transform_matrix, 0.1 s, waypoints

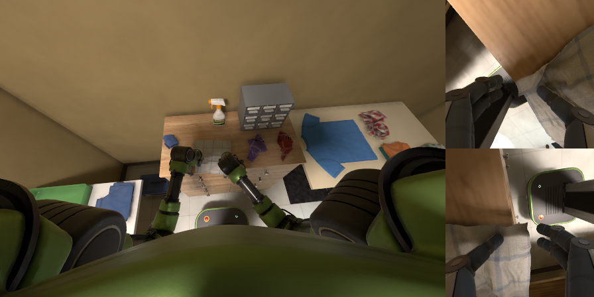R 378 -51 181, -8 1 -100, -100 4 8, 49, tips 0 -33 146, 12 33 146, -12 33 146. L 394 133 197, -15 14 -98, 71 -67 -21, 50, tips 0 34 146, 12 -33 147, -12 -33 147. Base. Camera 94 -5 1015, 46 -4 -89, -8 -100 0
right matrix: -0.044 -0.996 -0.081 0.378 -0.999 0.044 0.008 -0.051 -0.004 0.081 -0.997 0.181; gripper: 0.049; thumb: 0.000 -0.033 0.146; index: 0.012 0.033 0.146; middle: -0.012 0.033 0.146
left matrix: 0.688 0.710 -0.152 0.394 0.726 -0.673 0.141 0.133 -0.002 -0.207 -0.978 0.197; gripper: 0.050; thumb: 0.000 0.034 0.146; index: 0.012 -0.033 0.147; middle: -0.012 -0.033 0.147
base: 0.000 0.000 0.000

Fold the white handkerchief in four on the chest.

right matrix: -0.044 -0.997 -0.071 0.379 -0.999 0.043 0.007 -0.052 -0.003 0.071 -0.997 0.179; gripper: 0.053; thumb: 0.000 -0.037 0.146; index: 0.012 0.033 0.147; middle: -0.012 0.033 0.147
left matrix: 0.692 0.711 -0.125 0.411 0.722 -0.681 0.121 0.128 0.000 -0.174 -0.985 0.198; gripper: 0.051; middle: -0.012 -0.032 0.146
